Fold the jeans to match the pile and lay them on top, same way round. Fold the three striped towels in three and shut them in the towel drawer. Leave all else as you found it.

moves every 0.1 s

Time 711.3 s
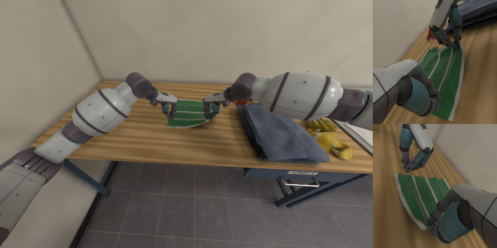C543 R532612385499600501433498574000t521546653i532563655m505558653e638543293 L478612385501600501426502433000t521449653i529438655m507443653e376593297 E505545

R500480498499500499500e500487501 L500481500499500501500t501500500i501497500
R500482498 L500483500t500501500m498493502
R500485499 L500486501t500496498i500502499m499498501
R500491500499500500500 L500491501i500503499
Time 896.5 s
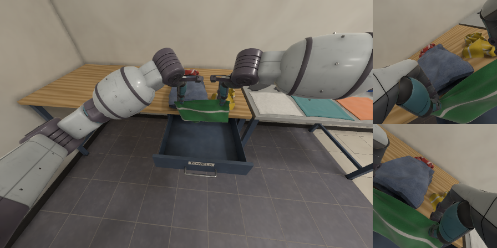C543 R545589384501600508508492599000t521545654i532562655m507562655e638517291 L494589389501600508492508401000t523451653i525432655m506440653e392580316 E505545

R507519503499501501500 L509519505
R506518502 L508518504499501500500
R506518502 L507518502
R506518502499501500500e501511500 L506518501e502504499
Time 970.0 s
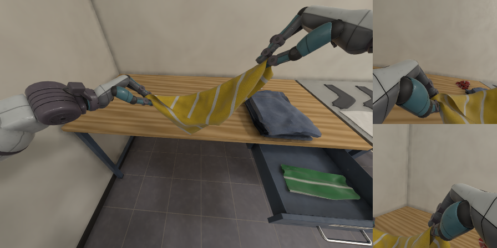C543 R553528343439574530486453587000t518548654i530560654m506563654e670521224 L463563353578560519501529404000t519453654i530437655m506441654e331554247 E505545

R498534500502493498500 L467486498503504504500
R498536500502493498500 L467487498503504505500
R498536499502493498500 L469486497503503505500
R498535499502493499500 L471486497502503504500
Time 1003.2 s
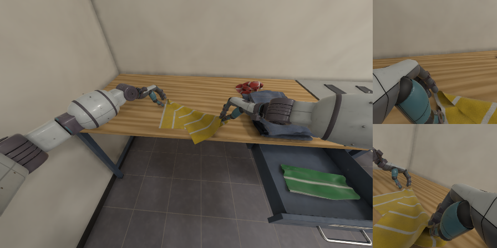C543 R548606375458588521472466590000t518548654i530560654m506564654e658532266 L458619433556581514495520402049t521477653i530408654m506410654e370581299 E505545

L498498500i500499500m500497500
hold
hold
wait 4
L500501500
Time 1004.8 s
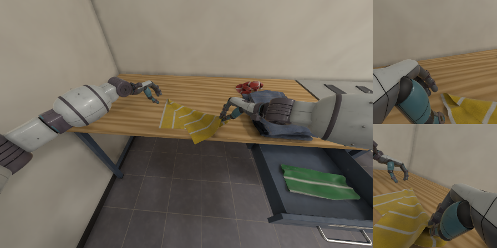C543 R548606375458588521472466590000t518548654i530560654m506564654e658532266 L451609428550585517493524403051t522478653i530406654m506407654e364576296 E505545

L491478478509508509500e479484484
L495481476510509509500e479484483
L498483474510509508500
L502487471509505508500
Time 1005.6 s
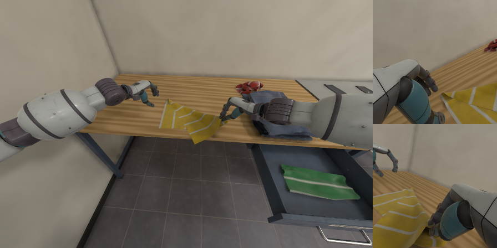C543 R548606375458588521472466590000t518548654i530560654m506564654e658532266 L453597403528589536479543412051t522478653i530406654m506407654e350571280 E505545

L520493459506492507500
L522494458506492507500e504512497
L523496458506491508500e507514502
L523497459506491508500e511517506
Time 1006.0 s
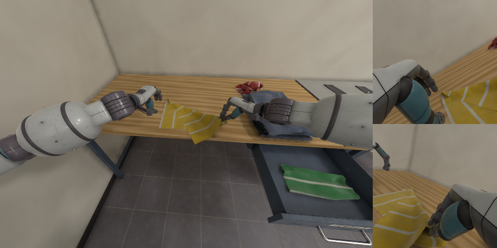C543 R548606375458588521472466590000t518548654i530560654m506564654e658532266 L462595385514587547485549414051t522478653i530406654m506407654e350577278 E505545

L523500461507492506500e514522506
L523503463509494504500e515525503
L523507463510495502500e515529499
L524510462511495501500e518534497
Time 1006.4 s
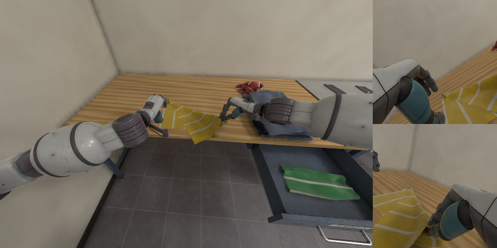C543 R548606375458588521472466590000t518548654i530560654m506564654e658532266 L471595370506580560491560421051t522478653i530406654m506407654e356587278 E505545

L526513462512496500500e521538495
L527517464512496500500e526542493
L527519466512495501500e528543493
L528521468512495501500
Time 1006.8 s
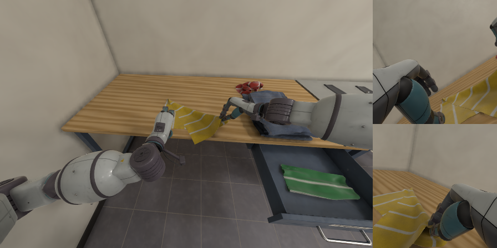C543 R548606375458588521472466590000t518548654i530560654m506564654e658532266 L482601355502568574495574433051t522478653i530406654m506407654e365603276 E505545

L529523470511496500500
L529524474511496500500
L528524477512496501500e533535489
L528526480514496500500e530530490
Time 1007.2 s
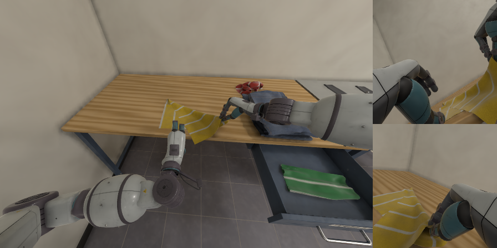C543 R548606375458588521472466590000t518548654i530560654m506564654e658532266 L492608346498556583498583444051t522478653i530407654m506407654e378620271 E505545

L527528483516497500500e527526489
L527532485517499500500e526524489
L528535486517499500500e527522491
L528537489516499500500e531521494
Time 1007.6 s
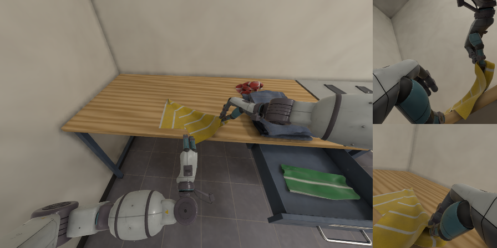C543 R548606375458588521472466590000t518548654i530560654m506564654e658532266 L504621339495531595501595469051t522478653i530406654m506407654e390630266 E505545

L528536491516499500500e532519496
L523531494513499500500e528515498
L516523497509499500500
L508512499504500500500
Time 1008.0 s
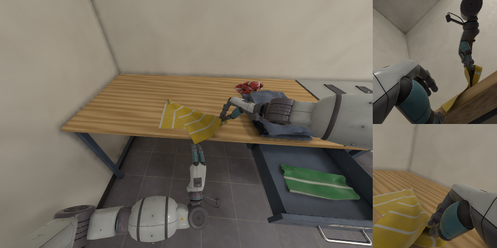C543 R548606375458588521472466590000t518548654i530560654m506564654e658532266 L513632337494514599501599486051t522478653i530407654m506407654e402636265 E505545

hold
hold
L500500500500500500500
hold
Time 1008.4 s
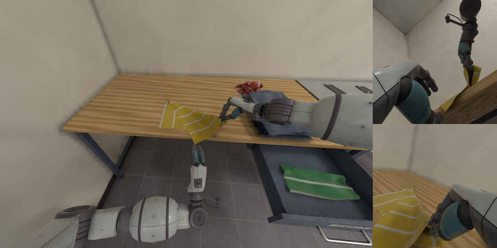C543 R548606375458588521472466590000t518548654i530560654m506564654e658532266 L513633337494514599501599486051t522478653i530407654m506407654e402637265 E505545

hold
L500501504
L500502508500499500500
L500502513501498500500
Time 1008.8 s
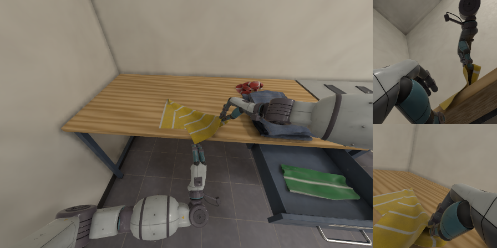C543 R548606375458588521472466590000t518548654i530560654m506564654e658532266 L513633339493513599501599487051t522478653i530407654m506407654e403637265 E505545

L501503515502498500500
L501502517
L500502517501498500500e505498509
L500501517501498500500
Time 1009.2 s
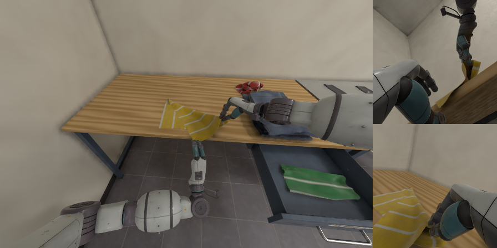C543 R548606375458588521472466590000t518548654i530560654m506564654e658532266 L513634346490511599501599489051t522478653i530407654m506407654e406637268 E505545

L501501516501498500500
L502500517501498500500
L502500516
L501500513500499501500
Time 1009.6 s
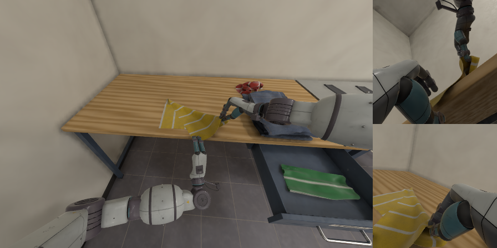C543 R548606375458588521472466590000t518548654i530560654m506564654e658532266 L514634352488509599502600491051t522478653i530407654m506407654e409636271 E505545

L500500509500499501500
L500500505
hold
hold
hold
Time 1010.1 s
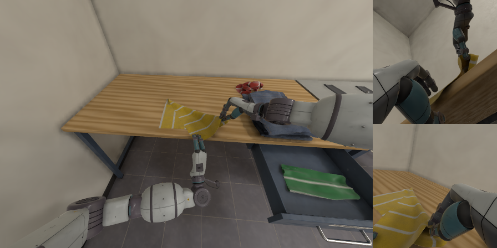C543 R548606375458588521472466590000t518548654i530560654m506564654e658532266 L514634355487509599501600491051t522478653i530407654m506407654e410636272 E505545

L500498500t500496500i500503500m500503500
L500497500t500494500i500504500m500505500
L500496500i500504500
L500496500t500495500i500504500m500505500
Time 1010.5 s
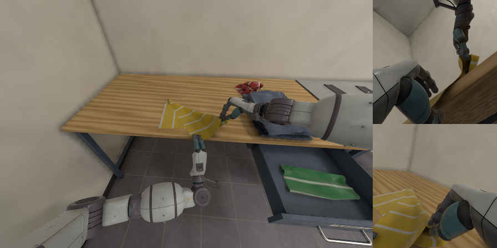C543 R548606375458588521472466590000t518548654i530560654m506564654e658532266 L514633355487509599501600491041t522472653i530411654m506411654e409636272 E505545

L500496500501500499500t500496500i500504500m500505500
L500496500t500496500i500504500m500505500
L500496500t500496500i500504500m500505500e500497504
L500496500t500496500i500504500m500505500
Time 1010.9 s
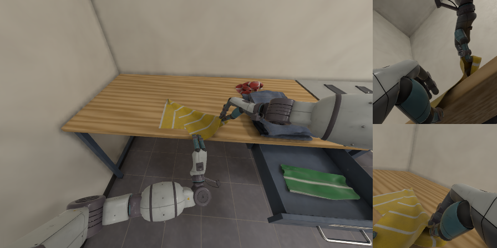C543 R548606375458588521472466590000t518548654i530560654m506564654e658532266 L514631355487509599502600492031t522468653i530416654m506417654e409636273 E505545

L500496500t500496500i500504500m500505500
L500497500t499496500i500504500m500505500
L500496500t499496500i500504500m500505500
L500496500t500495500i500504500m500505500
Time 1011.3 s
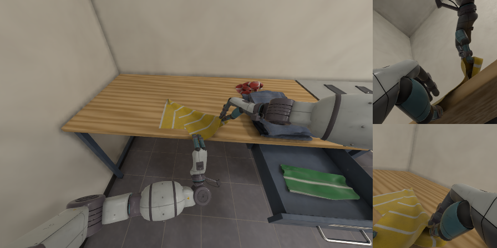C543 R548606375458588521472466590000t518548654i530560654m506564654e658532266 L514629355487509599502600491020t521463653i530421654m506424654e409635273 E505545

L500496500t500495500i500504500m500505500
L500497500t500495500i500504500m500505500
L500497500t500495500i500505500m500505500
L500496500t500495500i500505500m500505500
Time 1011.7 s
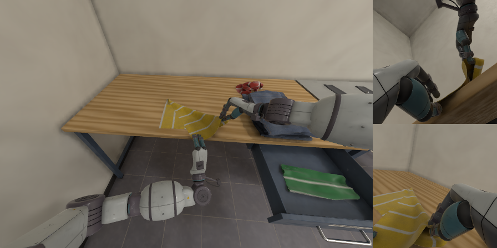C543 R548606375458588521472466590000t518548654i530560654m506564654e658532266 L514628355487509599502600491009t522457653i530426655m506430654e409635274 E505545

Lt500495500i500505500m500505500
Lt500495500i500505500m500505500
Lt500495500i500505500m500505500
Lt500495500i500505500m500505500
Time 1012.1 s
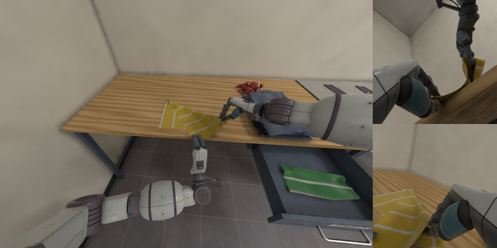C543 R548606375458588521472466590000t518548654i530560654m506564654e658532266 L514627355487509599502600491000t522451654i530432655m506436655e409635274 E505545

Lt500495500i500505500m500504500
Lt500493499i500506499
Lt500496499i500507499m500503499
Lt501486495i499509496m500506497
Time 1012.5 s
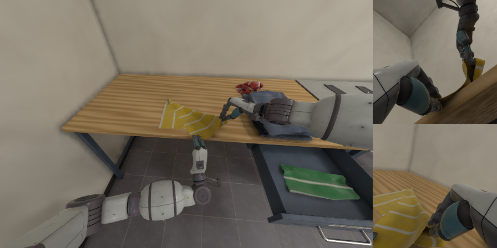C543 R548606375458588521472466590000t518548654i530560654m506564654e658532266 L514628355487509599502600491000t522452655i530434656m506437656e409635274 E505545

Lt502475490i499516493m501509495
Lt503465485i498521490m501512494
hold
Lt502467486i496521491
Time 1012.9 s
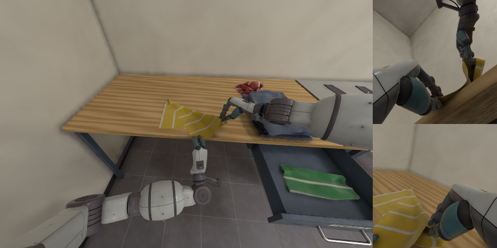C543 R548606375458588521472466590000t518548654i530560654m506564654e658532266 L514628355487509599502600491000t523449654i537436655m506441654e409635274 E505545

Li492519491
Li491517492m501507496
hold
R500499499500501500500 L499498500499500500500
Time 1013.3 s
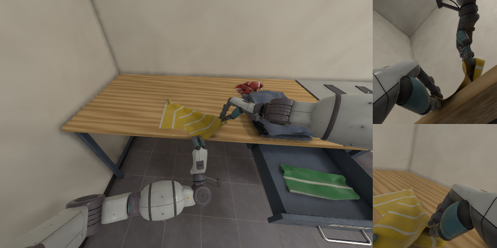C543 R548606375458588521472466590000t518548654i530560654m506564654e658532266 L514627355487509599502600491000t521447653i534435655m505441653e409635274 E505545

R499498498 L497493501497501500500i494520491
R499495497500502500500 L495487502493503499500
R498492496500503500500e501496498 L492480501489505498500
R497489495500504500500e501493498 L490476501487506498500e475488503
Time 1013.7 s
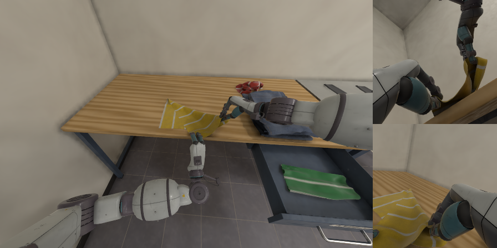C543 R548603373459588522475465590000t518548654i530560654m506564654e658531264 L511621355492521597503598479000t522446653i535434655m505441654e404633273 E505545

R496487494500504500500e501492498 L488474502487506498500e475484504
R496484494500503500500e501493497 L488471503487506498500e476483504
R496486493499503500500 L489473502486506498500e478486505
R497484494499504500500 L489470503487506497500e479484507
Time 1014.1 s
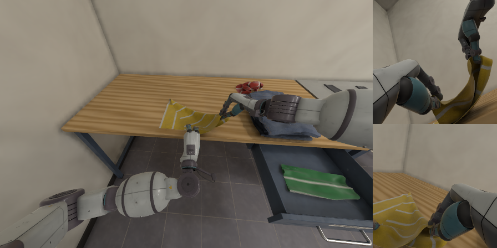C543 R546598371459588524479466592000t518548654i530560654m506564654e659530263 L507612356500538593503593462000t522446653i535435655m505441654e394627275 E505545

R496483494499504499500 L488469503487506497500e480482509
R495481494499504499500 L487468503487506497500e481481510
R494479494499504500500 L486467504487506497500e482479512
R494477494499504500500 L485466506487505497500e482476514
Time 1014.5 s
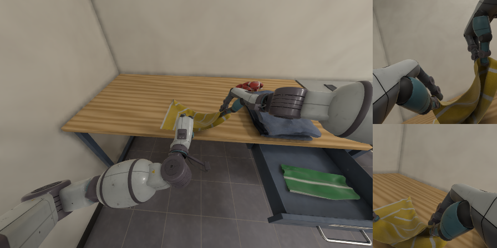C543 R544589368461589525486467593000t518548654i530560654m506564654e659527262 L502598357511557582503582443000t522446653i535435655m505441654e386619279 E505545

R493475493499504500500 L485464506487505497500e482473517
R492473493498504499500 L485463506487505497500e482471518
R492472493498504499500 L485463506487506497500e483470518
R493470493499504500500 L485462506487506497500e484468517
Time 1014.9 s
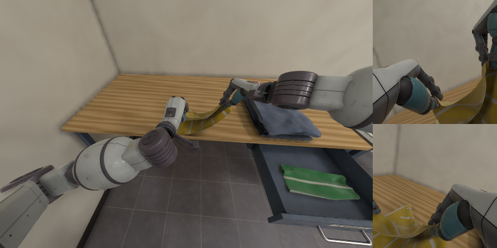C543 R541577366463589526491469595000t518548654i530560654m506564654e659521262 L496583360520570569501570428000t522446653i535435655m505441654e378607287 E505545

R493471492499504500500 L485462505487505497500e485467517
R494469492499504499500 L487461504487505497500e487466517
R494471492498504499500 L489463503487505497500e489467517
R495470492498504500500 L490463502488505497500e492469516
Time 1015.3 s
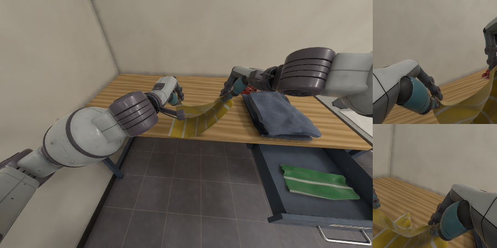C543 R539565362465590527497471596000t518548654i530560654m506564654e658515263 L491567361528580553498556417000t522446653i535435655m505441654e373593294 E505545

R495469492498503500500 L491464500490503498500e496472516
R496469491498503500500 L492464499492502499500e500474517
R497469490498502500500 L493464498492502499500e502475517
R497468489498502500500 L493464497492502499500e504475517
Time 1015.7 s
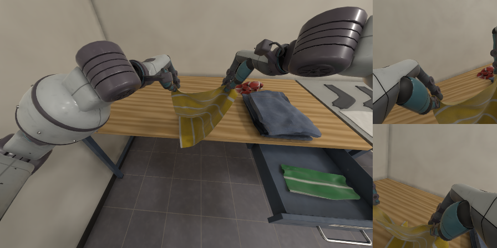C543 R537553359466590526501473596000t518548654i530560654m506564654e657508261 L488554360531585543496546411000t522446653i535435655m505441654e372582300 E505545

R497466490498502499500 L494463495493501499500e504474517
R497467489498502499500 L494463495493501500500
R497466489498502500500 L495463494492502500500
R498465488498502500500 L495464493492502499500
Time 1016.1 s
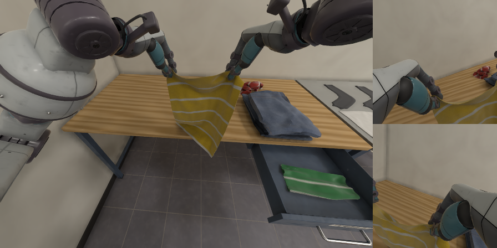C543 R536539354467591525504475597000t518548654i530560654m506564654e656500259 L485539357533589533495536407000t521446653i535435655m505441654e374571308 E505545

R498465488498502500500e497485495 L496464492493501499500
R498464488498502500500e497486495 L497463491493501499500e504467514
R499464488498502500500e496484495 L498463491493502500500e496455509
R499466488498502500500e496484494 L498466491493502500500e489451503
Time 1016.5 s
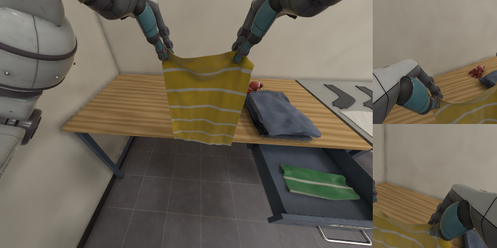C543 R535522348467592523507478597000t518548654i530560654m506564654e654494257 L484522352534591522493526404000t521446653i535435655m505441654e375557313 E505545

R499474490 L498473492494501499500e492462501
R499483493499501500500 L499483494e497479501
R500492498 L500493498
L500499501499501500500
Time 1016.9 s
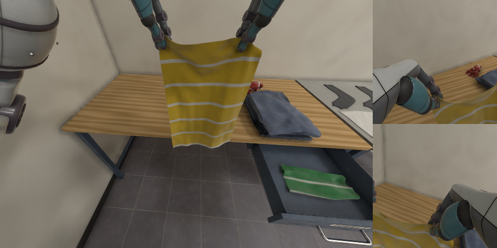C543 R535516346467592522508479597000t518548654i530560654m506564654e653490255 L484516350535592518492522403000t521446653i535435655m505441654e374546314 E505545

hold
L500500500500500500500
L500500499
hold
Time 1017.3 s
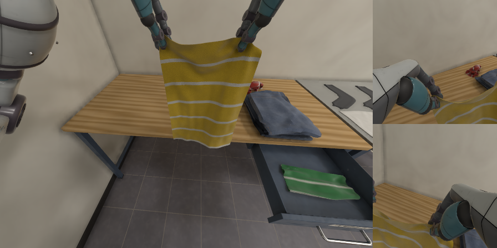C543 R535516346467592522508479597000t518548654i530560654m506564654e653490255 L484515350535592517492521403000t521446653i535435655m505441654e374546314 E505545

hold
hold
hold
hold
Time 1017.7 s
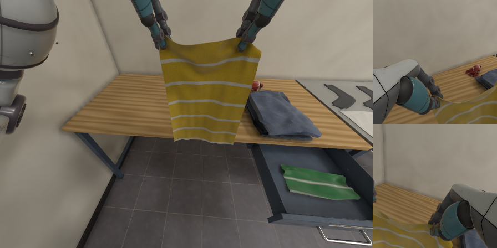C543 R535516346467592522508479597000t518548654i530560654m506564654e653490255 L484516350535592517492521403000t521446653i535435655m505441654e374546314 E505545

hold
hold
hold
hold
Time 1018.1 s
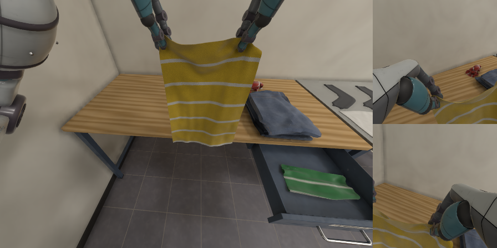C543 R535516346467592522508479597000t518548654i530560654m506564654e653490255 L484516350535592517492521403000t521446653i535435655m505441654e373546314 E505545

hold
hold
hold
hold
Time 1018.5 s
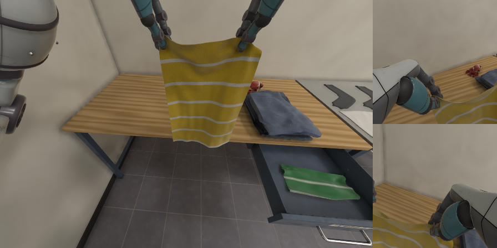C543 R535516346467592522508479597000t518548654i530560654m506564654e653490255 L484516350535592517492521403000t521446653i535435655m505441654e373546314 E505545

hold
hold
hold
hold
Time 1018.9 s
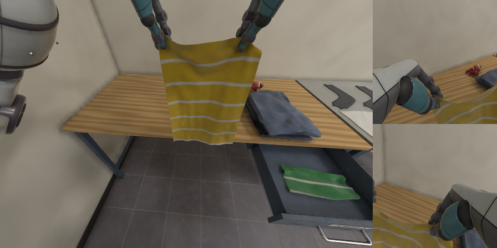C543 R535516346467592522508479597000t518548654i530560654m506564654e653490255 L484516350535592517492521403000t521446653i535435655m505441654e373546314 E505545

hold
hold
hold
hold
